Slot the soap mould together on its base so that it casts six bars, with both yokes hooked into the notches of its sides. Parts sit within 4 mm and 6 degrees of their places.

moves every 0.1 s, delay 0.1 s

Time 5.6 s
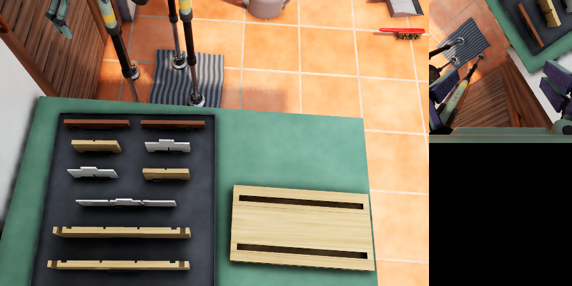C568 R426686410501600492438494421120e503669430

hold
B503502496
B510509485
B520517470
B530525456
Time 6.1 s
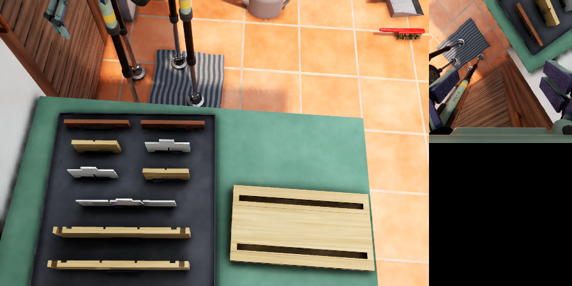C568 R425686408501600492435494424120e503669425

B538531446
B544535438
B546536435
B545535436
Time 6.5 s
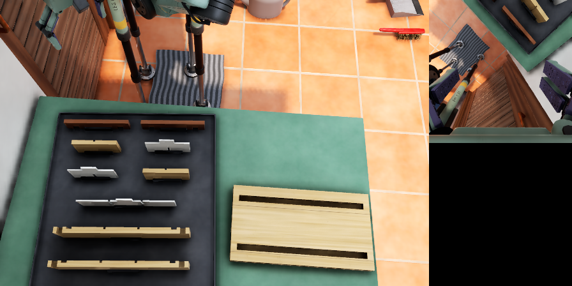C568 R423686400500600492425494434120e502669409

B540532442
B535527450
B526520463
B516513476
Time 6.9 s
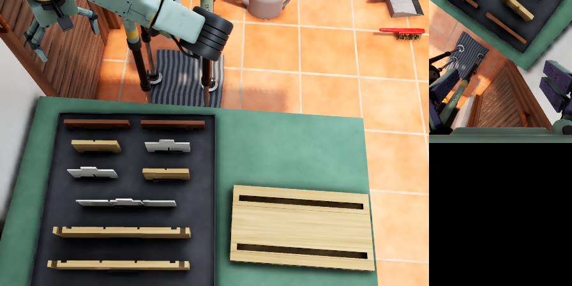C568 R418686391498600492415494447120e498669386

hold
hold
hold
hold
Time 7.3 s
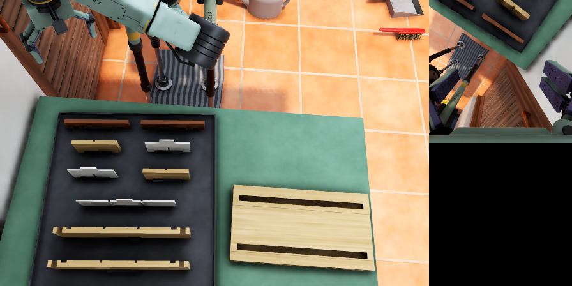C568 R417686390498600492414494449120e496669380

hold
hold
hold
hold
R495509489500498500460
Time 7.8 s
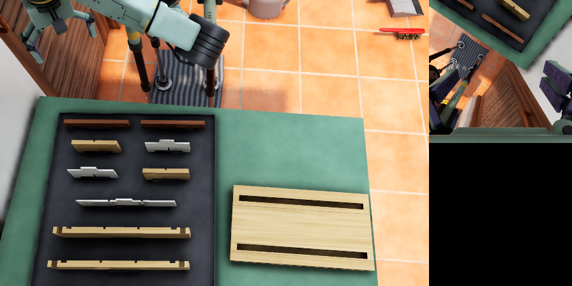C568 R417686390498600492414494449120e496669380

R489519477499496499460
R484525463498493499460
R484524455497491498460e490505491
R486523448496489497460e488505491
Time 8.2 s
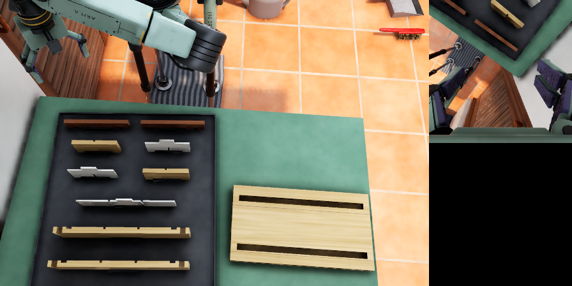C568 R412693379500600491418495443102e495670378

R490522446496488497460e488504492
R495522445495486496460e490502494
R501521446494486495460e490501495
R507520445493485494467e490501496
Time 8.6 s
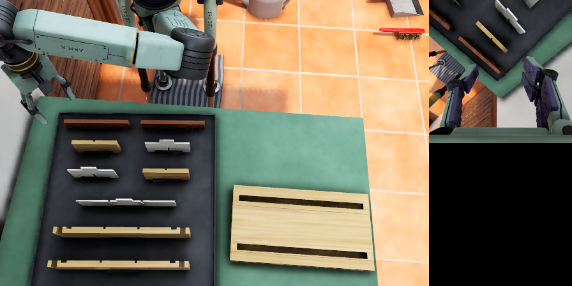C568 R409703357508599487429497430066e490672375

R511520445494484493500e490503495
R516519446494484492500
R520518448494484491500
R524517451494483491500
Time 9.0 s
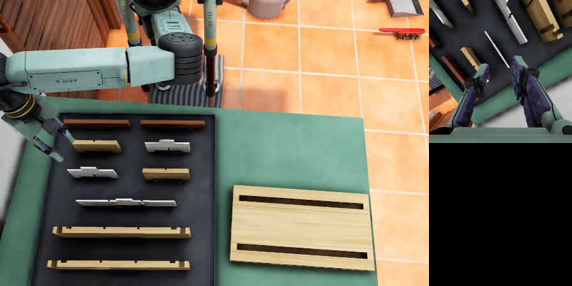C568 R415712332525595483448498414038e483673372

R526516453494483490500
R528515454495483489500
R529514457496484488500
R530514461496484488500
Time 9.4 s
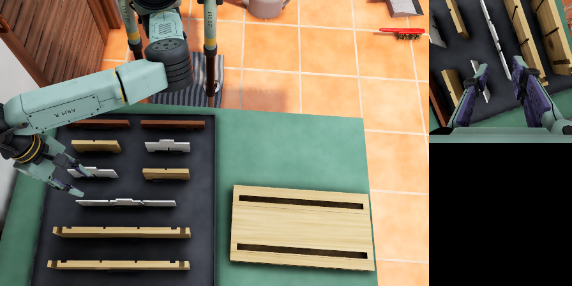C568 R426718314542590486470499405038e477676369

R532514462497484488500
R530513466498485488500e477509492
R527511471499486489500e475506495
R522509478499489491500e476505496
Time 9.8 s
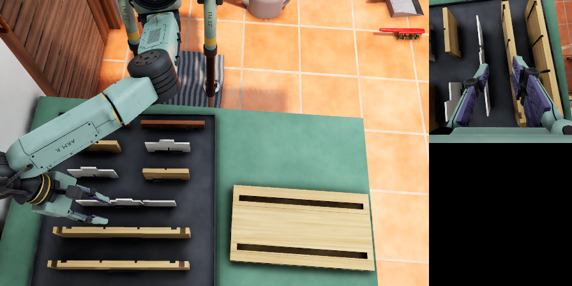C568 R437723301557582494489501401038e470680366

R517508484499492493500e481506497
R510505490499496495500e489504498
R503502496
R500500500499500500500
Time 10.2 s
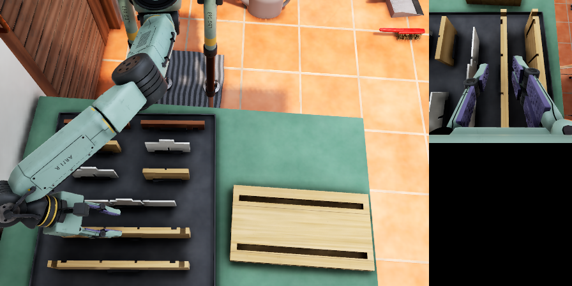C568 R443726295564576500499500400038e462682364

hold
hold
R506504497500499500500
R511509494
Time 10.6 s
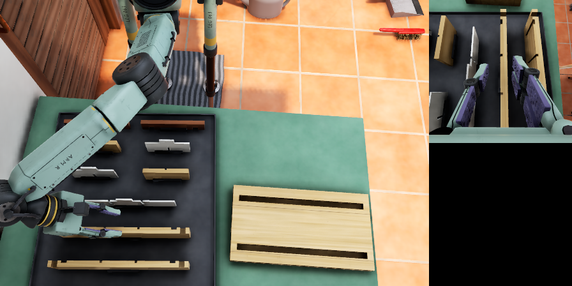C568 R443726295564577499499500400038e463682364

R510518495500499500500
R504526498
R499532500
R499534500
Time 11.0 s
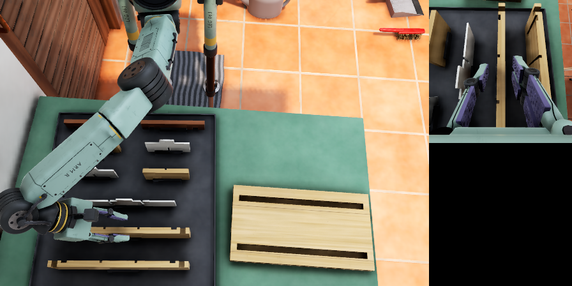C568 R446736294564577500500500400038e465686362

R500527500
R501517500
R500508500
hold
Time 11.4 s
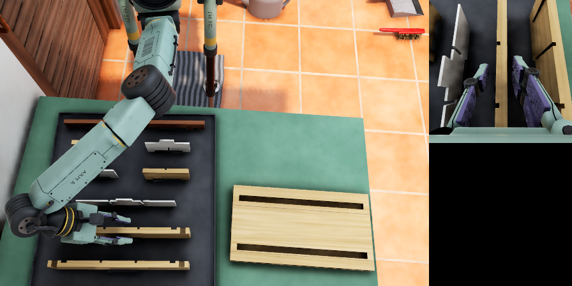C568 R446745294564577500501500400038e466689361

hold
hold
R500500500500500500462
hold
hold
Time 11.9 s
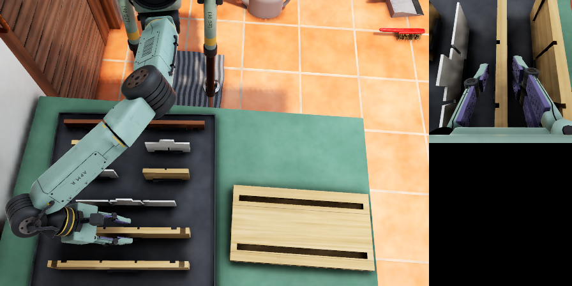C568 R446745293564577500500500400031e466689361

hold
hold
hold
hold
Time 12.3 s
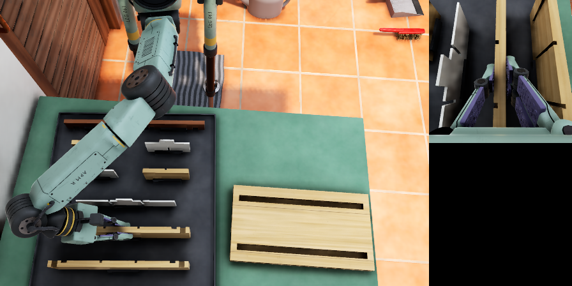C568 R446745293564577500501500400015e466689361

hold
hold
hold
R504486500
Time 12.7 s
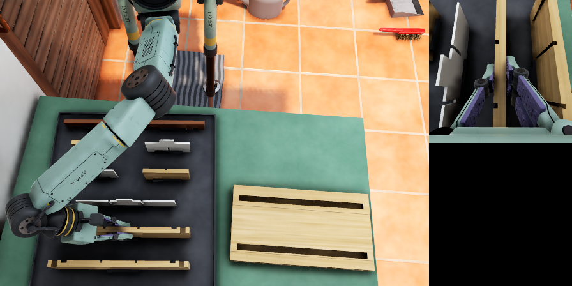C568 R446745293564577500501500400015e466689361

R511474499
R529472498
R545480497500501500500
R556486495
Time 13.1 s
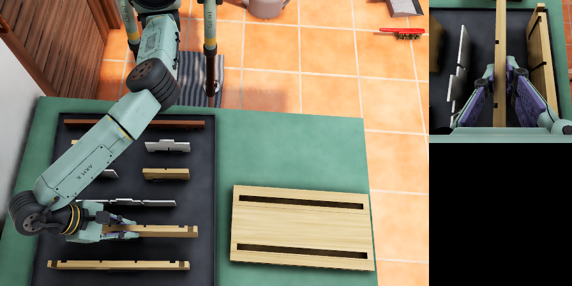C568 R457736293564577500500500400015e473683364

R558488495
R558490495500500500500
R557491495500501501500
R558492495e532497512
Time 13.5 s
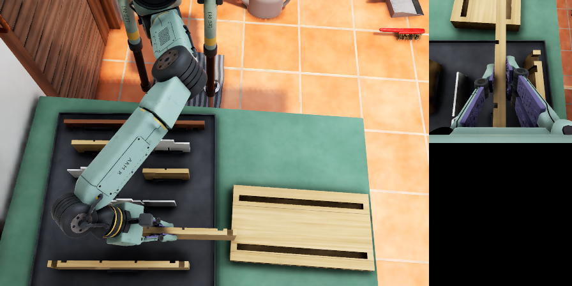C568 R481732290563577499499500400015e487679369

R557492496500501500500e531503510
R558493496
R558493495500501500500
R556493495
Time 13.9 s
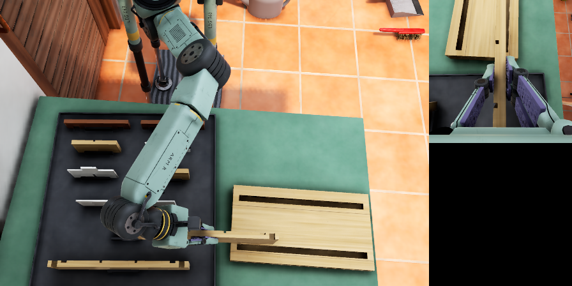C568 R505729288563578499497500400015e499680373

R557493495e524510507
R558494495500501500500
R557496495
R558495495
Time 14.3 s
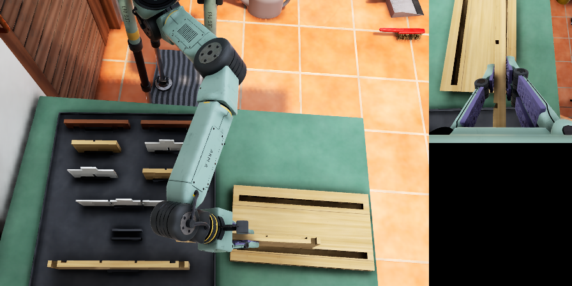C568 R529727286562578498496501400015e508684376

R557496495500501500500
R555496495
R552497496
R544499497499501499500
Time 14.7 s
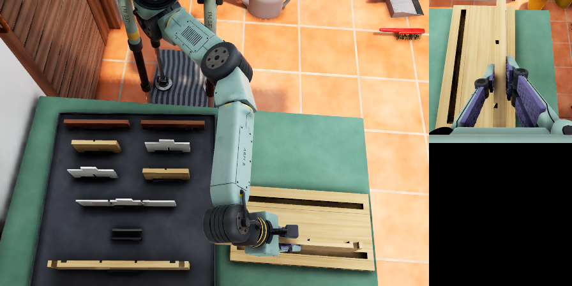C568 R552725284562579498496501400015e510689375

R533502497
R517503498
R505503498
R499502499
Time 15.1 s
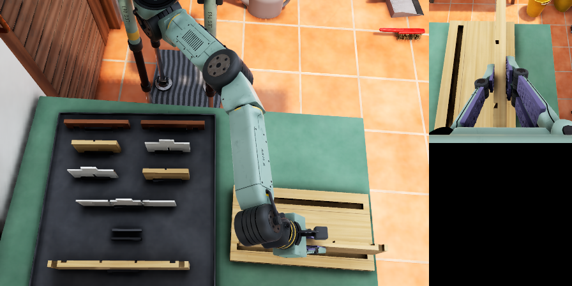C568 R561727283562578497495500400015e511691374

hold
hold
hold
R499511498
R498522497501501501500
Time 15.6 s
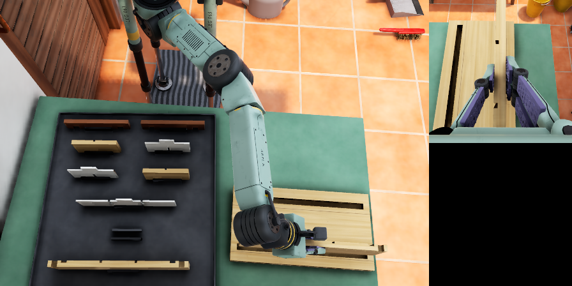C568 R561727283562578497495500400015e511692374

R499525498
R499517499
R499512500
R500509500
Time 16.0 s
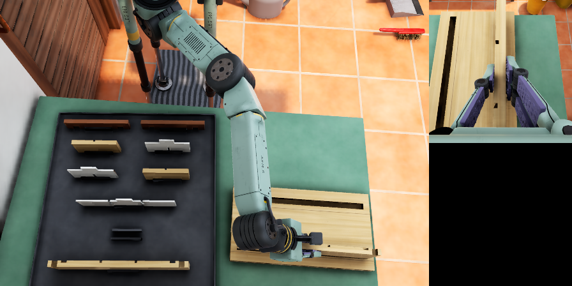C568 R560736282562579497494501400015e513695374

R502505500
R502503500
R501503500500500499500
R500504500500500498500
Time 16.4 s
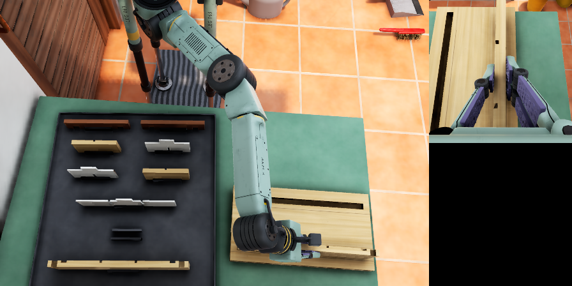C568 R561739282562579497494501400015e514696374

R499505501500500498500
R498505501499500498500
R498505501
R499504500
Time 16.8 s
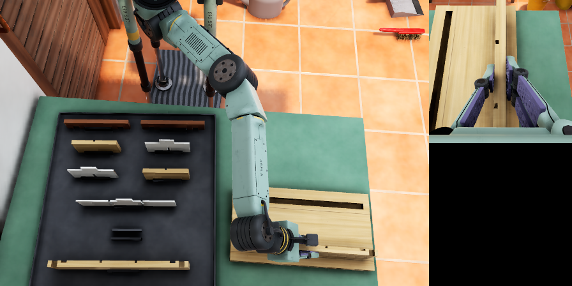C568 R561741282564577497494500400015e515696375

R499503500
hold
hold
R500501499500500500523
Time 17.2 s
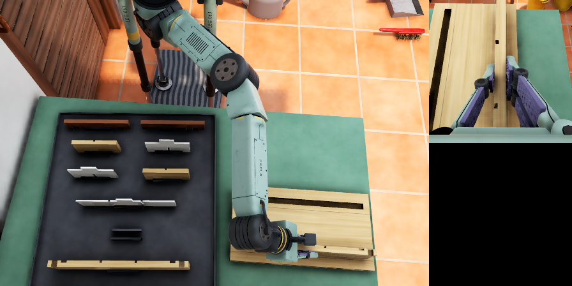C568 R561742283564577496494500400015e515696375

hold
hold
hold
hold
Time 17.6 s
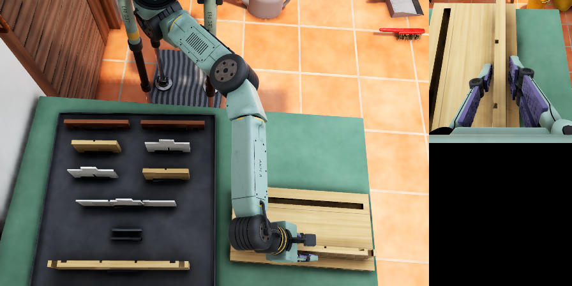C568 R561743282564577496494500400031e515696375

hold
hold
hold
R499484500500501500500
R499467500500502500500
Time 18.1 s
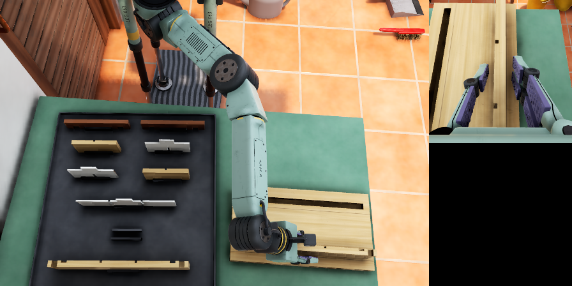C568 R561742282564577496494500400038e515696375

R496451500500507500500
R493448500501511500500
R488449498500516499500e507479516
R482454497500519499500e513487518
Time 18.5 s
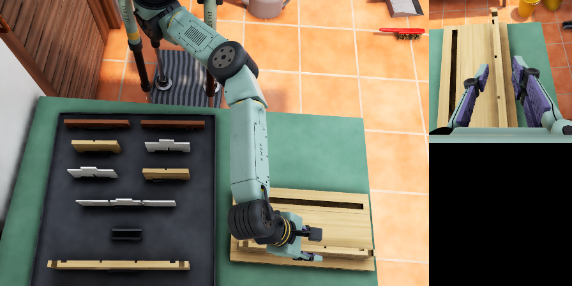C568 R558723282563577489482501402038e514689377

R480463497500520499500e517494518
R477470497500520500500e517498516
R476479497500520500500e518504514
R475483497499520500500e517508512
